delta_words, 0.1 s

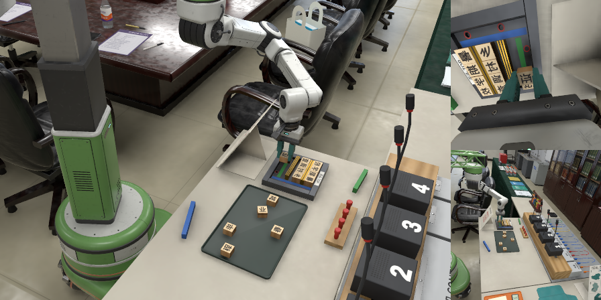R 236 981 1266, -1 100 0, -90 0 43, 29. Base. Camera 1042, 2 61 80, 100 -3 0

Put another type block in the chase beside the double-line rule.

R down 14 close 10 B500500500
